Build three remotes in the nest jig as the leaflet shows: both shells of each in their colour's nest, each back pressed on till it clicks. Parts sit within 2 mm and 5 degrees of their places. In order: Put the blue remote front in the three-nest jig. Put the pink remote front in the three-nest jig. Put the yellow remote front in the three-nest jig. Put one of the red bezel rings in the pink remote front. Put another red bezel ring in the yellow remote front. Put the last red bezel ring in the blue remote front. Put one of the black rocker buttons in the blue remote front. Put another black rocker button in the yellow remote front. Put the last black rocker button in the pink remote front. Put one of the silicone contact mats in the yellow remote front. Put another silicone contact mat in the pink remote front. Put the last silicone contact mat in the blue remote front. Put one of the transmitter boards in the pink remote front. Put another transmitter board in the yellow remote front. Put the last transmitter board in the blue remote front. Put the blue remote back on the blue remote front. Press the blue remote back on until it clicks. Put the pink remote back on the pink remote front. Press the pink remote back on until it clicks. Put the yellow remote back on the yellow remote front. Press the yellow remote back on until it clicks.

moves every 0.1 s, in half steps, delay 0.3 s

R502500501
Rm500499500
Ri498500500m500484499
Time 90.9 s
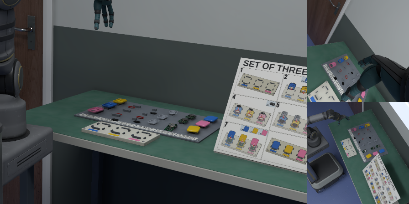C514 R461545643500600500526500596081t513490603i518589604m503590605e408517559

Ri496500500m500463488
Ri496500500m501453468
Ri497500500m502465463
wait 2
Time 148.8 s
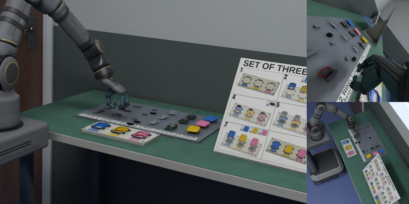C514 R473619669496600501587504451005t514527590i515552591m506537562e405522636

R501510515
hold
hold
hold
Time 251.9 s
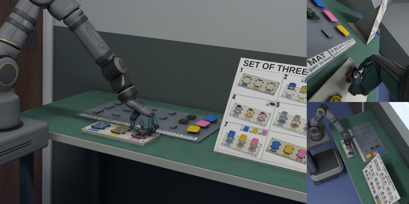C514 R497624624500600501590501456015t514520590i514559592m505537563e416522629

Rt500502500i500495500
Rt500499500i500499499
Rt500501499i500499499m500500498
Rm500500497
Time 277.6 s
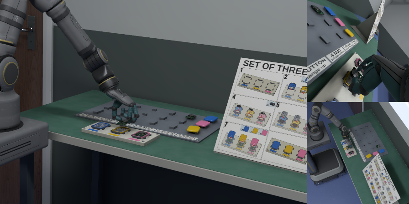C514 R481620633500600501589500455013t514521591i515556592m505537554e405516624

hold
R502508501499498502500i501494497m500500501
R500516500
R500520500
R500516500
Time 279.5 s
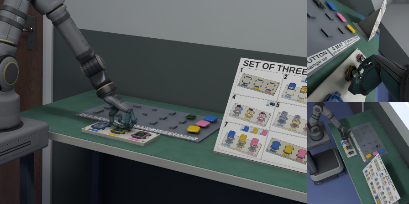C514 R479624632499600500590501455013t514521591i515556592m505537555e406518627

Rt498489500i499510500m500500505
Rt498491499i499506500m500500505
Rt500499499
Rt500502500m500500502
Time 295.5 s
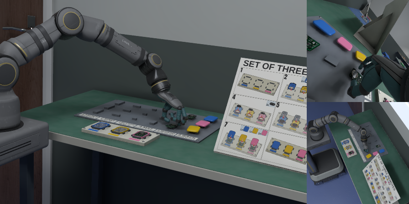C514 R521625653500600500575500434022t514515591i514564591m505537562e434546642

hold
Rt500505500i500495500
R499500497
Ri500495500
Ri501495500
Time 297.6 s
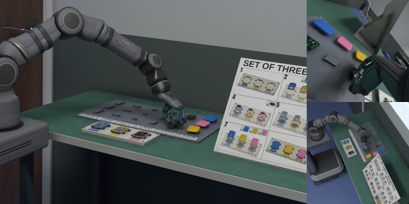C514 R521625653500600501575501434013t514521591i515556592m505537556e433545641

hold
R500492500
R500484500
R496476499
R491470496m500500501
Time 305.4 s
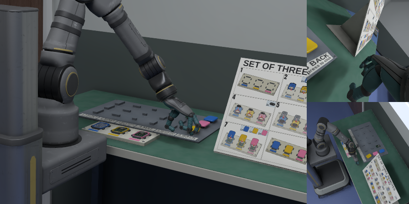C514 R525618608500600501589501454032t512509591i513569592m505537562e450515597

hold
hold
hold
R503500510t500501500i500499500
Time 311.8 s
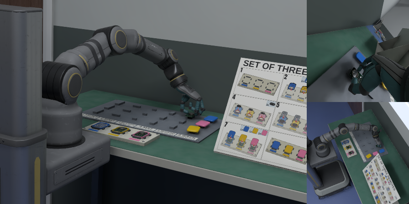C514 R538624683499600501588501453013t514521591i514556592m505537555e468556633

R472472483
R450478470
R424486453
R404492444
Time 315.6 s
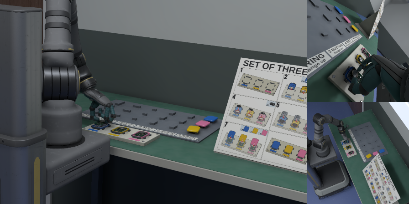C514 R463623641500600500589500454013t514521591i514556592m505537555e435515601

hold
Rt500502499i500497499
Rt500499500i500499500
Ri500501500
Rt500498500i500502500
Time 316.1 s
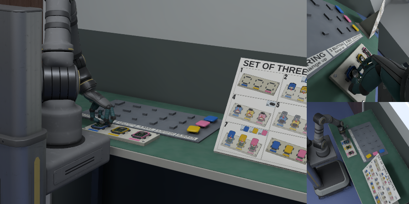C514 R463624641500600500589500454013t514521591i514556592m505537555e435516602

Rt500497500i500503500
Rt499494500i499507499m500500503
Rt497490500i498512499m500500505
Rt498492500m500500505
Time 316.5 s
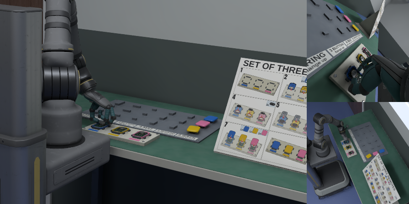C514 R463624641500600500589500454014t514520591i514556592m505537555e435516602

Rm500500504
Rt501498500m500500503
Ri500501500
hold
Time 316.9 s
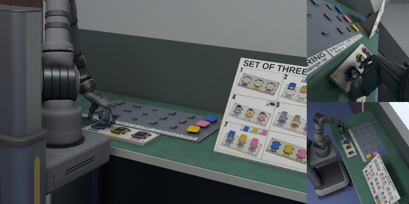C514 R463624641500600500589500454030t512510591i513568591m505537560e435516602

R502496501
R502488501
R502484501
R502482501
hold
R503492499
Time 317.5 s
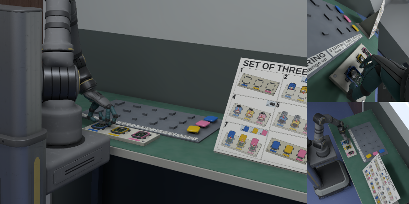C514 R463624641500600500589500454032t513509591i513569591m505537562e435516602

hold
hold
hold
R502494501
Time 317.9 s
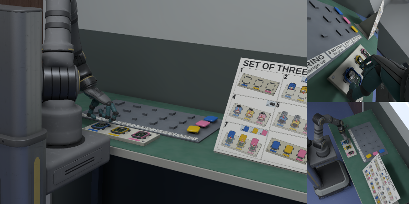C514 R463621641500600500589500454032t513509591i513569591m505537562e435515600

R506490502
R524486509
R550486519
R584488532
R613494541
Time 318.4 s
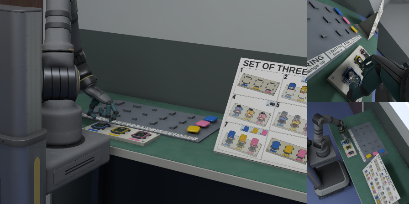C514 R464621641500600500589500454032t513509591i513569591m505537562e436515599

R631496549
R641498550
R644498554
R646498554
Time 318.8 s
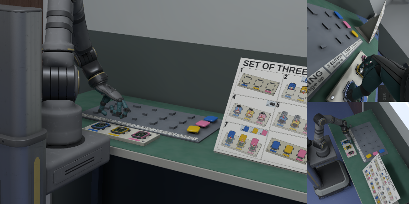C514 R474619645500600500589500454032t513509591i513569591m505537562e437516602

R646500554
R646500554
R647500553
R647500553
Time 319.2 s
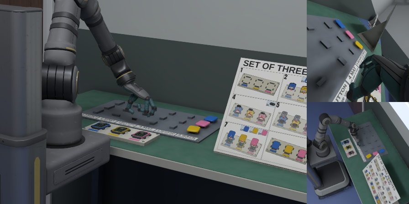C514 R493619653500600500588500453032t513509591i513569591m505537562e442521612

R646500554
R644500554
R644502556
R641504552
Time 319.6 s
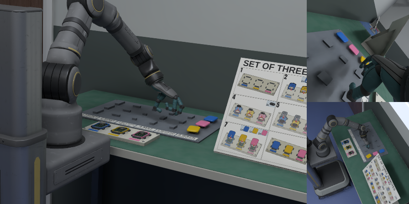C514 R516618661500600500588500453032t513509591i513569591m505537562e452530622

R619510546
R596516535
R560516523
R532516512
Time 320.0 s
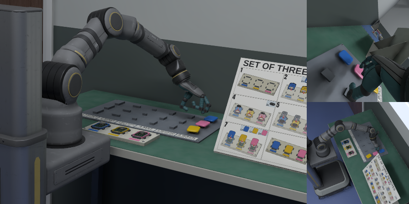C514 R542618671500600499588500453032t513509591i513569591m505537562e466545628

hold
hold
hold
hold
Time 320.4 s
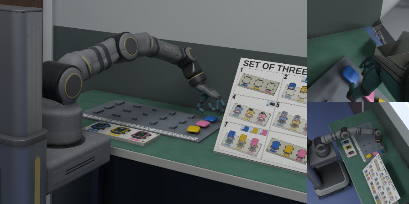C514 R555621676500600500588500453032t513509591i513569591m505537562e476561630

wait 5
R498508499
R497518501
R497522501
R499520502
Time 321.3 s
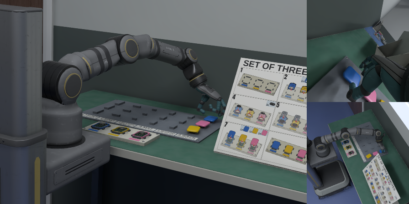C514 R555621676500600500589500454032t513509591i513569591m505537562e477561630

hold
hold
hold
hold
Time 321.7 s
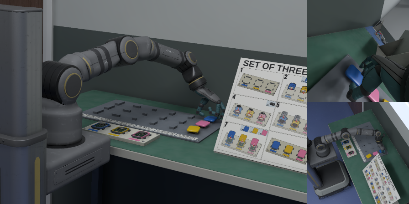C514 R555624676500600500589500454032t513509591i513569591m505537562e477563630

Rt500502499i500497500
R500502500t500505499i500495500
hold
Rt501505500i501495500
Rt501504500i501495500
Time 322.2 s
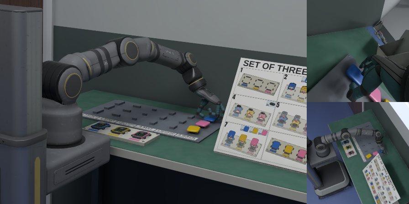C514 R555625677500600500589500454030t513510591i513568591m505537562e477563630

Ri501495500
Rt499500500i500499500
Ri500498499
Rt500502500i500497499m500500498
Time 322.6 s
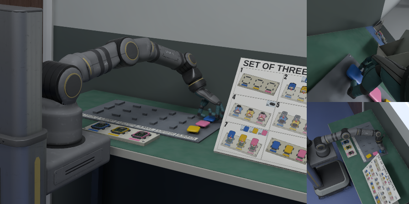C514 R555625677500600500589500454022t514515590i514563591m505537562e477563630

Rm500500497
Rt501504499i501496499
Rm500500497
Ri501495499
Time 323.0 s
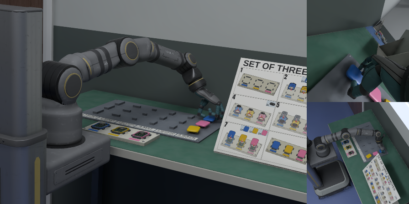C514 R555625677500600500589500454021t513515591i514561591m505537561e477563630

Rt500504499m500500497
R503500499t500505499i500494499
hold
Rm500500498
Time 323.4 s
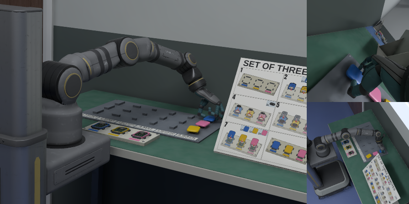C514 R555625677500600500589500454021t514516591i514561591m505537558e477563630

R500500500
R500494500
R500486500m500501498
R500476500
R498466499
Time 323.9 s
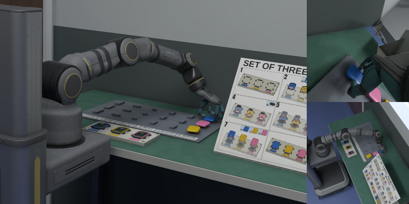C514 R555625677500600500589500454021t514516591i514561592m505537555e477564630

R487466495
R471470487
R441480475
R411488463
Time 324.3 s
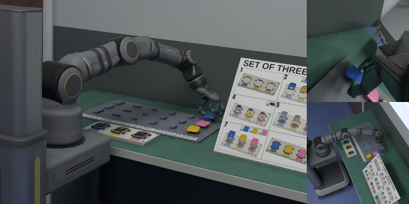C514 R555622677500600500589500454021t514516591i514561592m505538553e477562630

R387494454
R375498447e415394469
R369500445
R367500444
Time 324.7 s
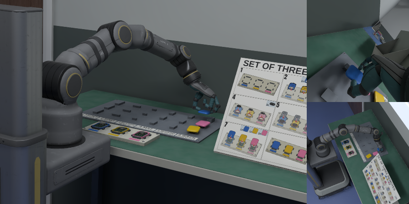C514 R547619674501600501589500454021t514516591i514561592m505538553e470549629

R367500444
R366500446
R368500447
R368500447497502501500
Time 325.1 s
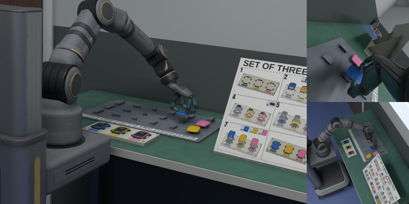C514 R530618667501600501589500454021t514516591i514561592m505538553e456533624

R369500445
R369500445
R370500448
R370500448
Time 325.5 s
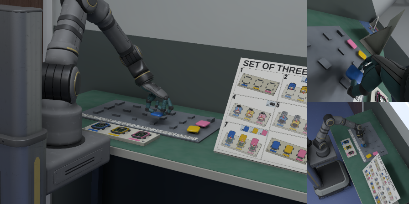C514 R506618657501600501589500454021t514516591i514561592m505538553e445523616

R372500448
R376502450
R393506456
R415512465
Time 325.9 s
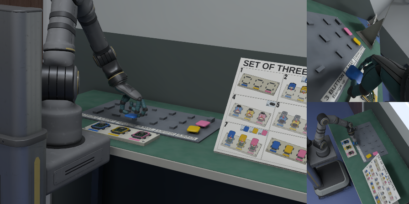C514 R487619649501600501588500453021t514516591i514561592m505538553e439517606

R445512476
R470512488
hold
hold
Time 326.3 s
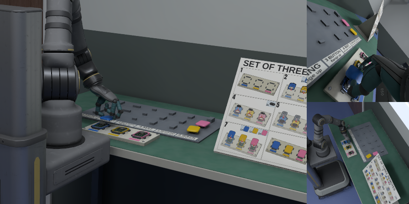C514 R468619641501600501588500453021t514516591i514561592m505538553e436515598

hold
hold
hold
hold
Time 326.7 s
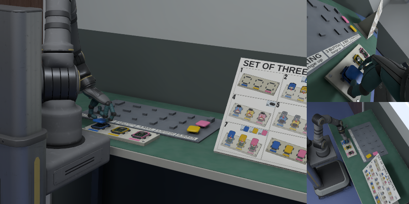C514 R463621639500600500588500453021t514516591i514561592m505538553e435515598

R502500501
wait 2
R503506503
R503510503502500501500
R503512503
R501512503
R502510501
hold
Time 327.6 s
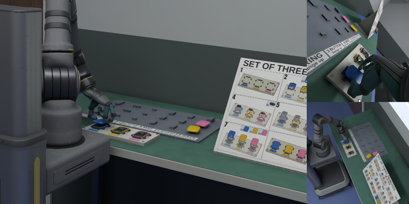C514 R463622640500600500588500453021t514516591i514561592m505538553e435515599

R502504501
hold
hold
hold
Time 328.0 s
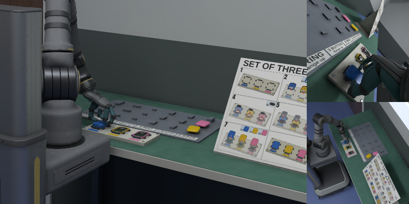C514 R463624640500600501588500453021t514516591i514561592m505538553e435516601

R502502501
hold
R500502500
hold
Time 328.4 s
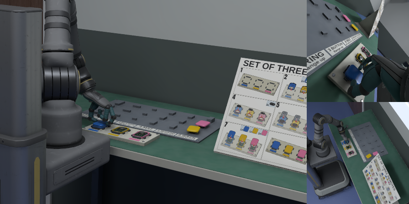C514 R463624640500600501588500453021t514516591i514561592m505538553e435516601

hold
hold
Rt500503499i501497499
Rt500501500i500499500
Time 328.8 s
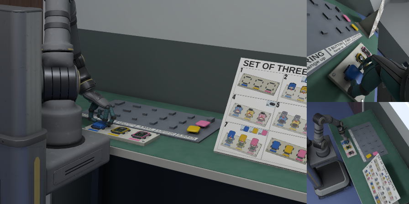C514 R463624640500600501588500453021t514516591i514561592m505538553e434516601

Rt500499500i500501500
Rt500498500i500502500
R502502501t500497500i500503500
Rt499496500i499503500
R502500501t499494500i499507499m500499504
Rt499496500m500500505
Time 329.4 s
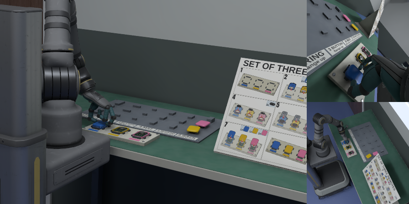C514 R463624640500600501588500453022t514515591i514562592m505538553e434516601

Rt500498500i500504500m500500505
Ri500501500m500500505
R502496501m500499504
R502488501m500499503
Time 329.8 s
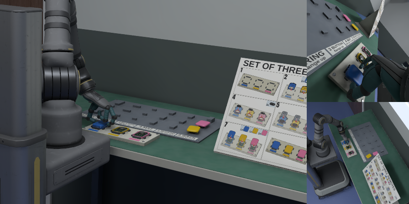C514 R463624640500600501588500453030t513510591i513567591m505537555e434516601

R502482501m500500502
R501482498
R501486498
hold
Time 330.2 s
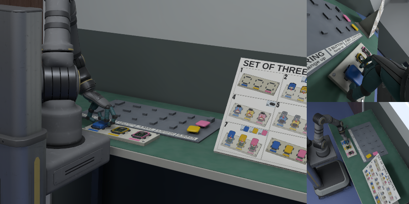C514 R463624640500600501588500453032t513509591i513570591m505537561e434516601

R502496501
hold
hold
R500502500t501505499i501494500
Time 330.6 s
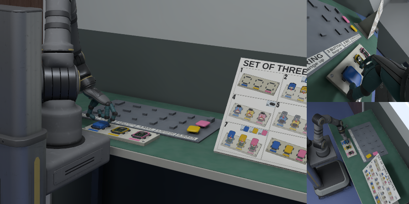C514 R463621640500600501588500453032t513509591i513570591m505537562e435515599

R501502498t501511499i501489500
R501504498t501511499i501488500
Rt501510500
R501502498499500502500i501495500
R501502498t500501501i500499500
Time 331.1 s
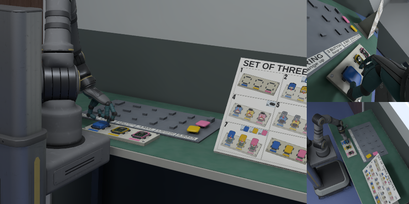C514 R463621640500600501588500453025t513513591i514564591m505537562e435515599

Rt500498499i501494498m500500499
R501502498t500497500i500499500m500500501
R500506500t500502499
R500510500t501508498i501494498m500500499
